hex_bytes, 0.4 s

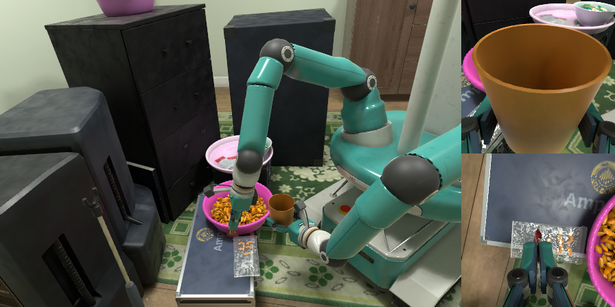R -50 654 648, -26 97 -1, -13 -2 99, 2. L 99 687 701, -46 24 85, 88 0 48, 70. Camera 955, -5 53 85, 100 9 0

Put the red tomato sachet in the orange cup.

57395441486A72061CFD18008008008008008004D6
